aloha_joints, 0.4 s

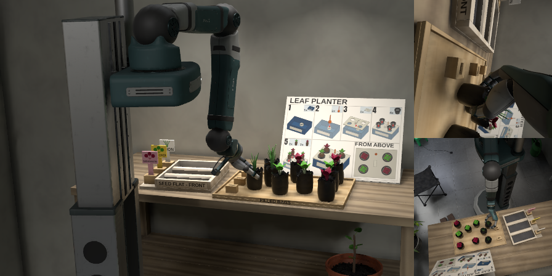R joints -65 84 110 -71 -61, 276 420 62, 69 24 -68, -34 94 0, 48, tips 15 14 124, 21 77 125, 4 77 126. Torso joints 865. Base. Camera 363 -1516 634, -12 97 -22, 99 11 -4
[-1.143, 1.458, 1.924, -1.232, -1.061, 0.50, 0.015, 0.014, 0.124, 0.021, 0.077, 0.125, 0.004, 0.077, 0.126, 0.865, 0.000, 0.000, 0.000]

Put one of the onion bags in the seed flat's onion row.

[-1.161, 1.388, 1.984, -1.220, -1.061, 0.33, 0.015, 0.020, 0.123, 0.021, 0.072, 0.124, 0.005, 0.074, 0.125, 0.865, 0.000, 0.000, 0.000]
